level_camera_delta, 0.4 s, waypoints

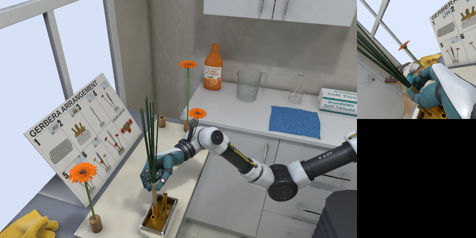R -70 604 554, -16 23 -96, -99 -3 16, 7, tips 15 36 124, 23 58 126, 5 58 126, -10 43 56, -22 42 51. Base. Camera 759, 0 57 82, 100 0 0

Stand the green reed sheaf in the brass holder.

R500511500500500499493t502517495i499492497m500492496r500500500l501499501 B500500500
